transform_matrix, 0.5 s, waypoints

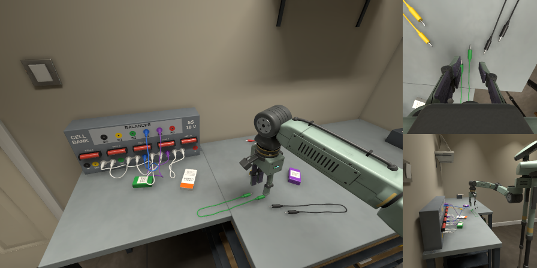R 671 -65 76, 5 -7 -100, -80 -60 0, 38. Base. Camera 242 24 519, 82 23 -53, 27 -96 0
matrix: 0.595 -0.802 0.050 0.671 -0.799 -0.597 -0.071 -0.065 0.087 0.002 -0.996 0.076; gripper: 0.038
base: 0.000 0.000 0.000

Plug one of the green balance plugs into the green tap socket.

matrix: 0.587 -0.808 0.046 0.673 -0.806 -0.589 -0.063 -0.068 0.078 -0.001 -0.997 0.068; gripper: 0.021
